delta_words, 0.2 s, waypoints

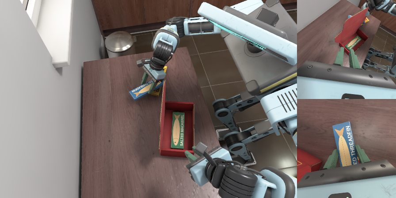R -63 910 694, -39 89 -24, -53 0 85, 55. L 91 701 274, -36 67 65, 87 -2 50, 18. Base. Camera 974, -5 82 56, 100 6 0

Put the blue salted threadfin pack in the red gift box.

R right 37 down 1 away 19 ccw 10 close 3 L left 28 down 13 away 15 cw 9 tipleft 1 B500500500
